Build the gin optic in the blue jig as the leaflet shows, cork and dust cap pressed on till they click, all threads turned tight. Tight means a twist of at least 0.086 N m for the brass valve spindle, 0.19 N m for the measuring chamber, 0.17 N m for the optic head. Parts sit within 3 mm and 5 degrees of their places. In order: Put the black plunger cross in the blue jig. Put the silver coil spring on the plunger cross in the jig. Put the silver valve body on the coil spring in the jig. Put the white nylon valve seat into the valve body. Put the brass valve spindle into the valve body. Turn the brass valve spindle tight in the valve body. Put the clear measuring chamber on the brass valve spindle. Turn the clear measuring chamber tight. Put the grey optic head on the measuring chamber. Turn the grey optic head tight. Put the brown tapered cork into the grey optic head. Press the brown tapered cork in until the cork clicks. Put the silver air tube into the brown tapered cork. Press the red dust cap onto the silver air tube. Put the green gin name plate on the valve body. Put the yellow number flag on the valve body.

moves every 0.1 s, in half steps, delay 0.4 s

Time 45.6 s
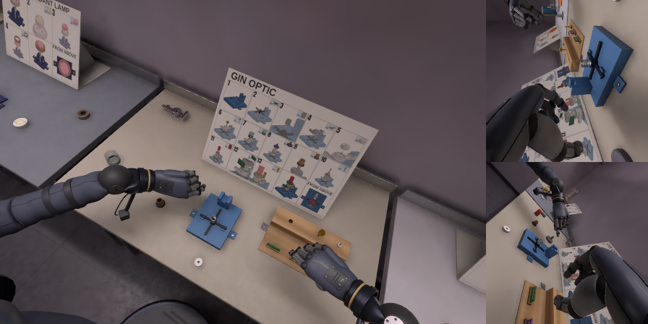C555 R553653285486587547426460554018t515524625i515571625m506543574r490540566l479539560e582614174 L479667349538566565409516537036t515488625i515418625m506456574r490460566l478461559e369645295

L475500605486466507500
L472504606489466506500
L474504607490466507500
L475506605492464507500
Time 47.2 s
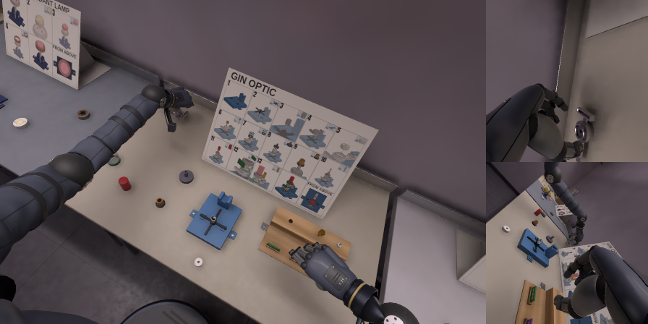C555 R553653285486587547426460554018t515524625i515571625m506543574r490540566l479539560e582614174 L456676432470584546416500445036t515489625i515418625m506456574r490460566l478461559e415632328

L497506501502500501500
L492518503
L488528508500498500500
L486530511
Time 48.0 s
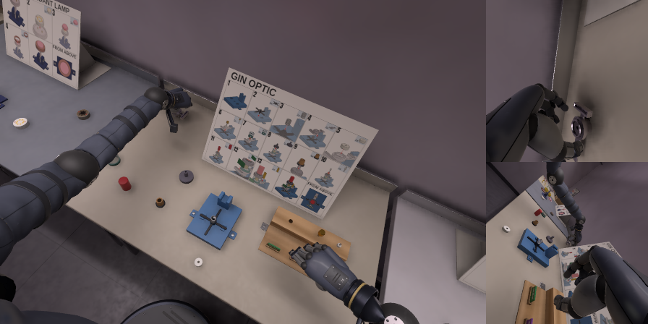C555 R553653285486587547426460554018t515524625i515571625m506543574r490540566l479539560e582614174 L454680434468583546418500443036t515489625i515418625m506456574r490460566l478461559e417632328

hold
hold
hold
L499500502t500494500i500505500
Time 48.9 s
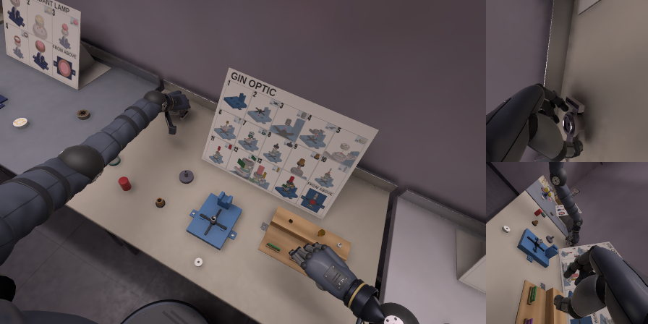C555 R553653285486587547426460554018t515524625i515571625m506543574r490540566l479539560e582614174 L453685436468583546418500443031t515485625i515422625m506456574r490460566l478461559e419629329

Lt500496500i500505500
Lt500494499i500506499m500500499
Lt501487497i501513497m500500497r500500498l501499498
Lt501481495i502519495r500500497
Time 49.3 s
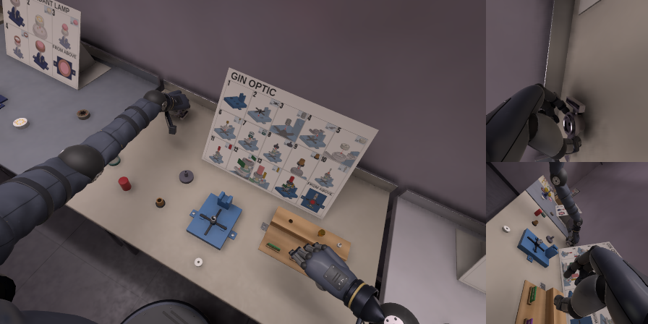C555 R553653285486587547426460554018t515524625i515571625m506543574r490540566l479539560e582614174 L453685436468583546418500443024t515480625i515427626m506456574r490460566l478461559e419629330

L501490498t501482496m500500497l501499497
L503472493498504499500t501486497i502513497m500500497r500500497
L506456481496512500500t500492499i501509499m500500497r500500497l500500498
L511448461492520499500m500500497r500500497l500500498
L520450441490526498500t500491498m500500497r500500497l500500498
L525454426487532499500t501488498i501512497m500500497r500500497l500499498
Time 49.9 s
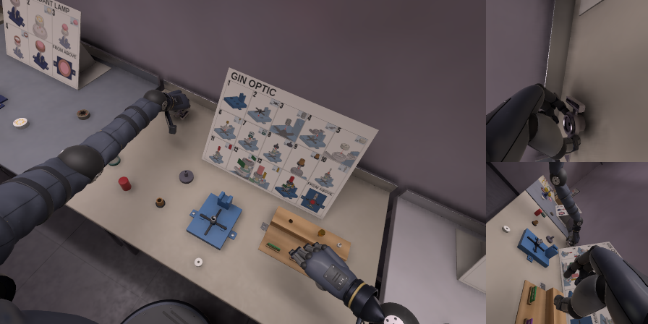C555 R553653285486587547426460554018t515524625i515571625m506543574r490540566l479539560e582614174 L453682436469583546417500444022t515479624i515428625m506456570r490460562l479460556e418630329

L529460416487534499500t501486498i501514497m500500497l500499498
L530466413488536497500t501484497i502516496m500500497r500499498l500499498
L534474410488536497500t501482496i502517496l500499498
L534478410490536498500t502480495i503519495m500499498
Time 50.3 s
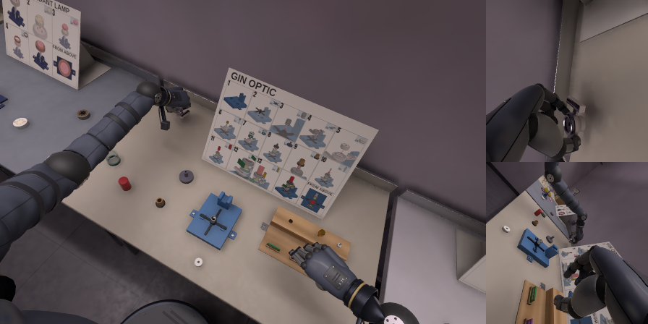C555 R553653285486587547426460554018t515524625i515571625m506543574r490540566l479539560e582614174 L457672424478586545408497460023t515480624i515428626m506456567r491460559l479460554e408634326

L532482409492536499500r499499499
L532484409493536497500
L533486407494536495500t501481496r499498499
L533490407495536496500e487516481
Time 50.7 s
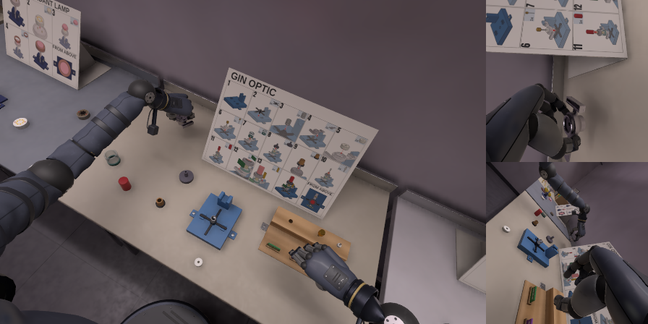C555 R553653285486587547426460554018t515524625i515571625m506543574r490540566l479539560e582614174 L464666405490590543401497486022t515479624i515428625m506456563r491459557l478458551e399638322

L533492407495536496500e491518481
L535494408497536497500
L534496410500538496500
L535498408500538496500
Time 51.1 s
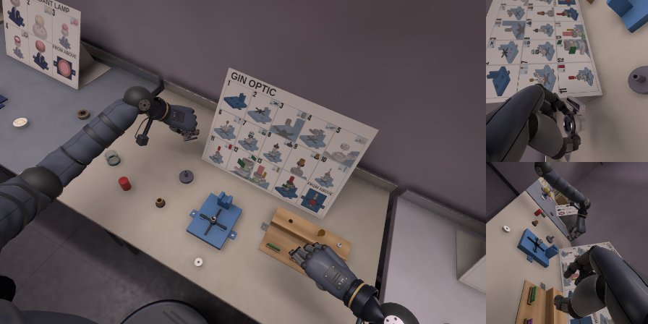C555 R553653285486587547426460554018t515524625i515571625m506543574r490540566l479539560e582614174 L472663386504591541401499512022t515479624i515428625m506455563r490458556l478458551e394641318

L533500407500536496500
L533502407502536495500
L533504407505536494500
L535506408505536494500t501484496i501516496
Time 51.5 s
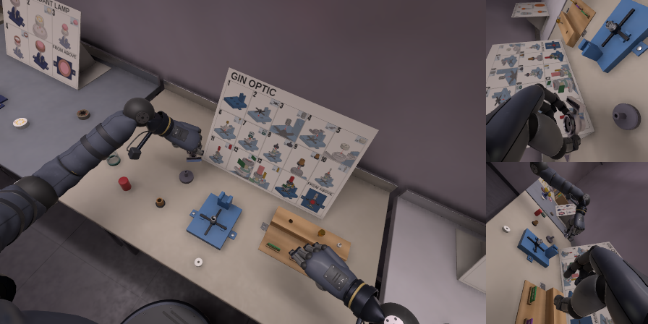C555 R553653285486587547426460554018t515524625i515571625m506543574r490540566l479539560e582614174 L479662366517591538408501538022t515479624i515428625m506455563r490458556l478458551e392644314

L534508410507534494500t501486497i501514497
L534510410507534494500t501492499i501508499
L530514413507532494500
L527518420509530495500e512520479
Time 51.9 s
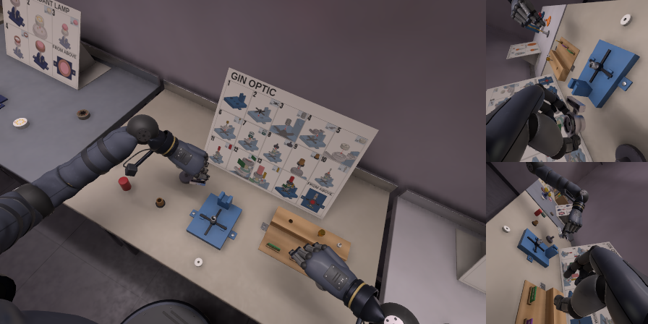C555 R553653285486587547426460554018t515524625i515571625m506543574r490540566l479539560e582614174 L487663346530589535421503561022t515479624i515428625m506455563r490458556l478458551e391647310

L522518435509526495500i501509498
L518518451506520496500
L511516470503512497500
hold
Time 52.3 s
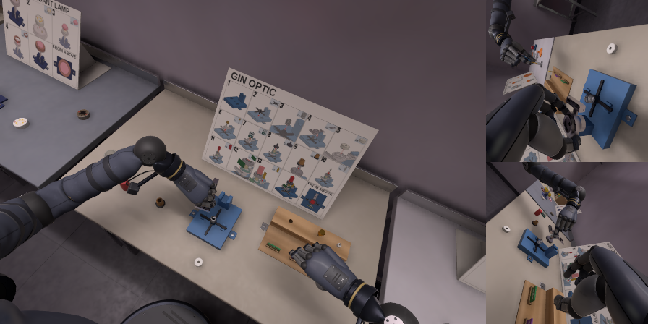C555 R553653285486587547426460554018t515524625i515571625m506543574r490540566l479539560e582614174 L494665327542585532438501578023t515480624i515428626m506455563r490458556l478458551e393650306

hold
hold
L501500498
L503504497
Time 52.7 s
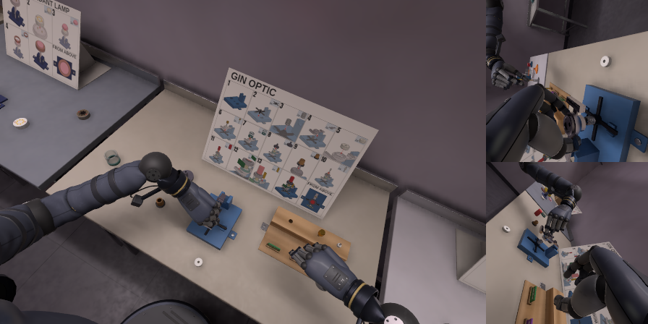C555 R553653285486587547426460554018t515524625i515571625m506543574r490540566l479539560e582614174 L497668320547583531446499584024t515480625i515428625m506455563r490458556l478458551e394652304

L506508496503498499500
L503510497
L501510498
L500510500
L500510500
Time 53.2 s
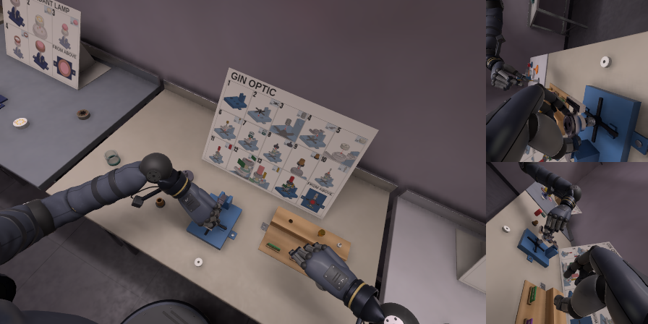C555 R553653285486587547426460554018t515524625i515571625m506543574r490540566l479539560e582614174 L497669320547583531446500584024t515480625i515428625m506455563r490458556l478458551e394653304

L500510500t500490498
L500510500
L498510499
L498506499
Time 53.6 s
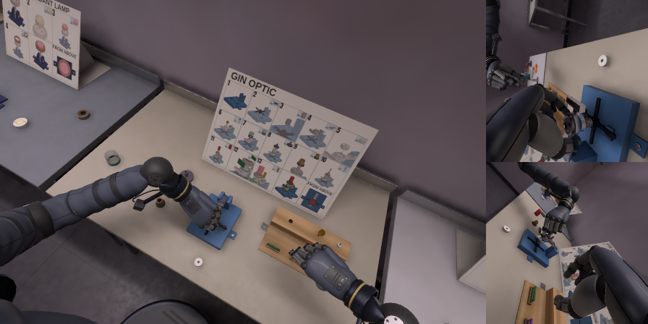C555 R553653285486587547426460554018t515524625i515571625m506543574r490540566l479539560e582614174 L498671319547582532445499584024t515480625i515428625m506455563r490458556l478458551e394653303

hold
L500500500
hold
hold
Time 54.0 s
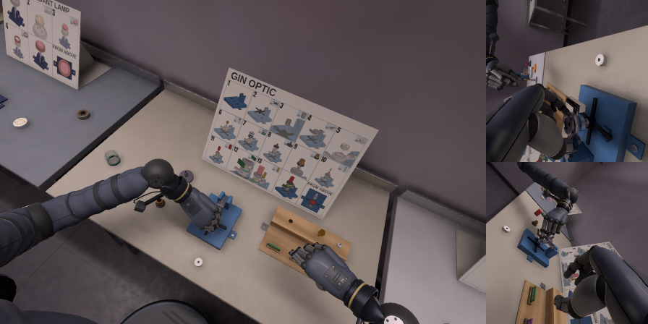C555 R553653285486587547426460554018t515524625i515571625m506543574r490540566l479539560e582614174 L498673319547583532445499584023t515480624i515428625m506455563r490458556l478458551e393654302

L500500500t500496499i501504499
Lt501500500i500500501
Lt500501500i500499500
Lt500503500i500498500
Lt500504500i500496499
Lt500506500i500494500m500501503r500501502l500501501
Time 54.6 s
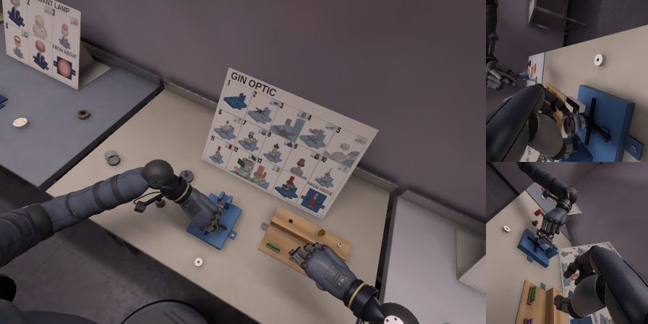C555 R553653285486587547426460554018t515524625i515571625m506543574r490540566l479539560e582614174 L498674319547582532445499584024t515480624i515427625m506455563r490458556l478458551e393654302

Lt500504500m500501507r501503503l500500503
Lt500502500m500502507r500502506l500501504
Lm500501507r500501504
Lm500500505r500500503l501502505
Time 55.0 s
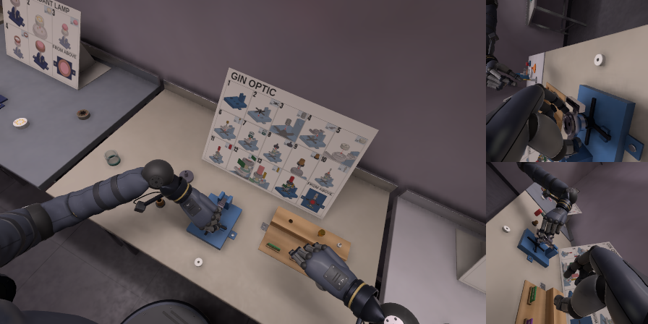C555 R553653285486587547426460554018t515524625i515571625m506543574r490540566l479539560e582614174 L498674319547582532445499584030t515485624i515423625m506455563r490458556l478458551e393654302

Lr500500502l501502503
Lr500500502l501501503
Lm500500501r500500502
Lr500500502
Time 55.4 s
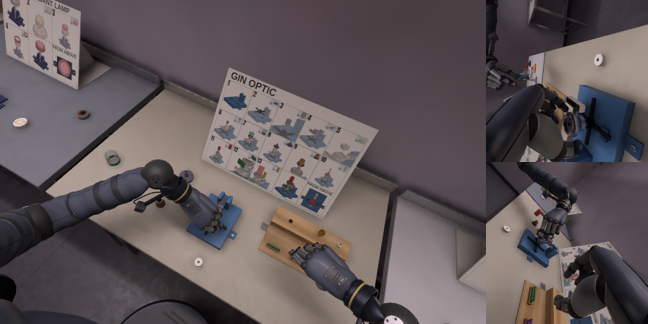C555 R553653285486587547426460554018t515524625i515571625m506543574r490540566l479539560e582614174 L498674319547582532445499584033t515487624i515420626m506457572r490460562l478460556e393654302

Lr500500502l500500501
L495492498t500501500i500498500
L488478492
L482466481499498502500i500499500
L482460468497496503500
L479464449496494505500e490502489
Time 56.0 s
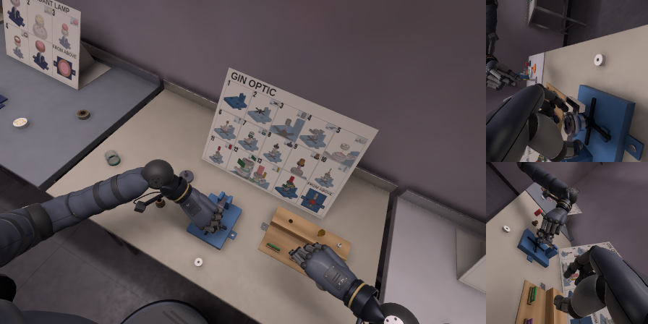C555 R553653285486587547426460554018t515524625i515571625m506543574r490540566l479539560e582614174 L497673319547582532445499584033t515487624i515420626m506457574r490460565l479461559e393653302

L475478428492492507500e487510475
L475498414491488509500e482516461
L475518410491488509500e478518451
L477534420492490507500e476518446
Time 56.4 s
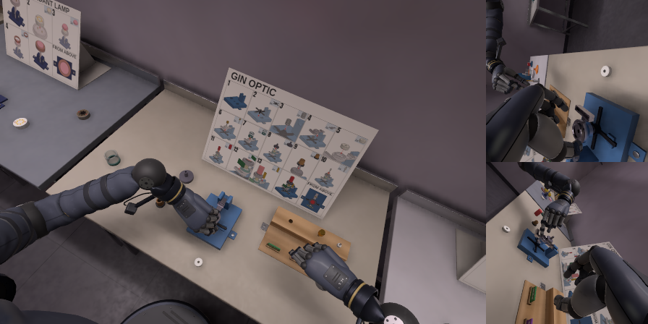C555 R553653285486587547426460554018t515524625i515571625m506543574r490540566l479539560e582614174 L493666312544584531443499582035t515487624i515419626m506457574r490460566l479461560e390653301

L480548436494490508500
L487550455495492506500
L494546473496494505500
L497532488497496503500
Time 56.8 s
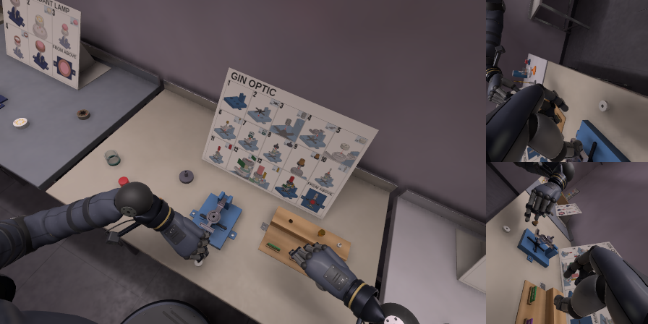C555 R553653285486587547426460554018t515524625i515571625m506543574r490540566l479539560e582614174 L488669294536588530436500577035t515487624i515419626m506457574r490460566l479461560e386656292

L498514495
L498504499
hold
hold
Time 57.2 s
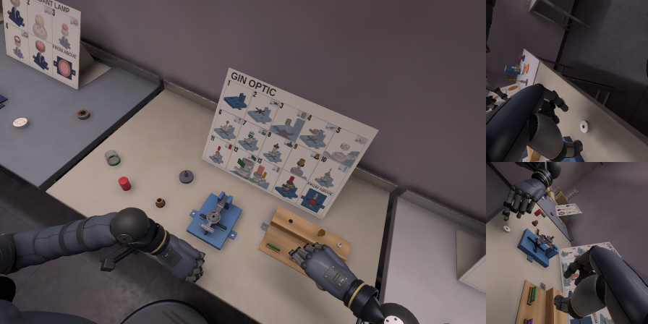C555 R553653285486587547426460554018t515524625i515571625m506543574r490540566l479539560e582614174 L486678287531591529432500574035t515487624i515419626m506457574r490460566l479461560e383658284

L506510505t500495500i500505500
L511524509
L513532510t500495500i500505500
L512532512t500496500i500504500
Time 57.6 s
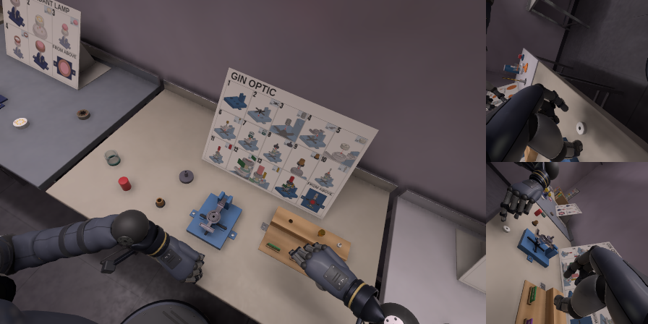C555 R553653285486587547426460554018t515524625i515571625m506543574r490540566l479539560e582614174 L485679287531591528432500574035t515487624i515419626m506457574r490460566l479461560e382658284

L508528510t500496499i500505499
L506522507t500498500i500502500
L504512502t500496499i500505499
Lt500491499i501510498m500500497r500499498l500500497
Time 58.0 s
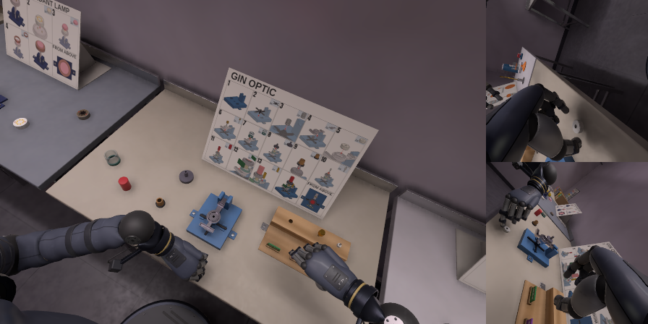C555 R553653285486587547426460554018t515524625i515571625m506543574r490540566l479539560e582614174 L488685289531591528433500574026t515482624i515424626m506457574r490460566l479461560e384658284

Lt500501500i500499500m500499500r500500501l501500500
Lm500500501r500500501l500500501
Lt500500501i499499501m500500502
hold
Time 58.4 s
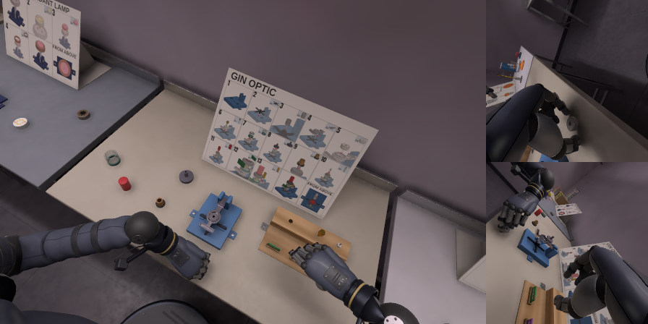C555 R553653285486587547426460554018t515524625i515571625m506543574r490540566l479539560e582614174 L489688290531591528433500574018t515477623i516431624m506457574r490460565l479461559e384659284

hold
Lt500495500i500504500
Lt500495500i500504500
Lt500495500i500504500
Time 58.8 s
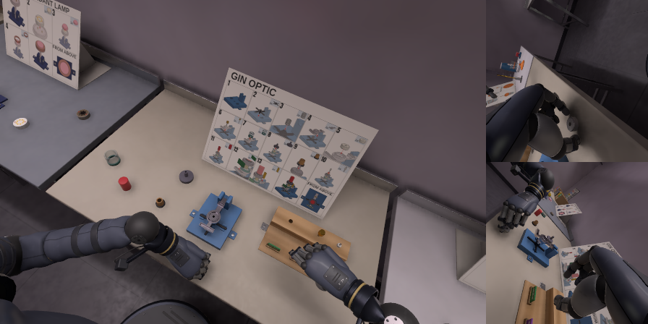C555 R553653285486587547426460554018t515524625i515571625m506543574r490540566l479539560e582614174 L489687290531591528433500574018t515477624i515430625m506457574r490460566l478461560e384659284

Lt500496500i500504500
Lt500496500i500504500
Lt501498499i500503499l501500499
L500502500t501494498i501506498m500500497r500500497l501500498
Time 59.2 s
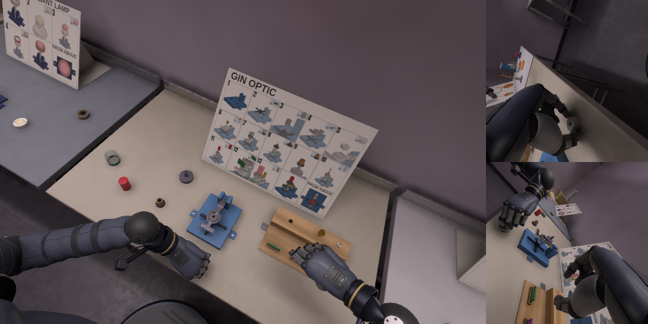C555 R553653285486587547426460554018t515524625i515571625m506543574r490540566l479539560e582614174 L489687290531591528432500574012t515472624i515434625m506457574r490460566l478461560e384659284

L500500500500498500500i501506498l501500497e504504491
L500484500500496500500i501504499m500500497r500500497
L502468501499492502500m500500497r500500497l500500497
L504456506499484502500t500496499m500500497
L504450511497476501500m500500497r500499498l500499498
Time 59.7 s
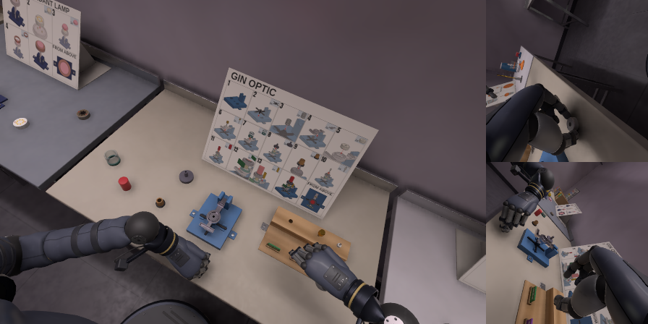C555 R553653285486587547426460554018t515524625i515571625m506543574r490540566l479539560e582614174 L489688290531591529432500573010t515471624i515436625m506457572r490460564l479461558e384659283

L507446519497472501500
L511444525498468504500t501496499
L513446534499466502500e551514499
L514452541499466502500e552512501
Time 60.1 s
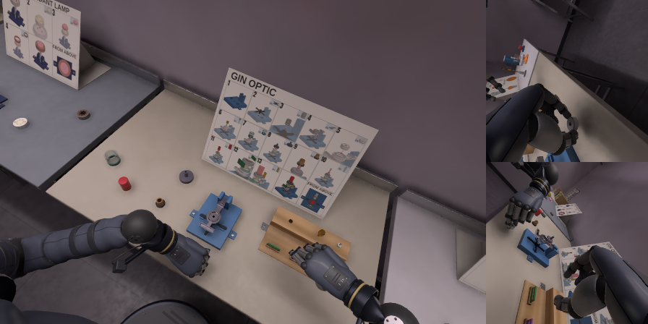C555 R553653285486587547426460554018t515524625i515571625m506543574r490540566l479539560e582614174 L489679292527591531424500565010t515471624i516435625m506456569r490460561l479460555e387660283

L515462549499466502500e551508508
L517470554502466501500e550504511
L520480559503466499500e544504509
L521490560503466499500e541502505
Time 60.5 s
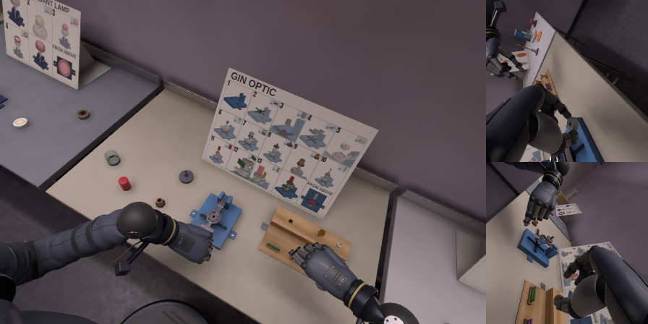C555 R553653285486587547426460554018t515524625i515571625m506543574r490540566l479539560e582614174 L492668299518592535411500545010t515471624i516435625m507456568r490459561l479460555e397663283

L519502555504470500500e530502501
L514510548504474500500
L509516533503478499500
L507518523503484499500
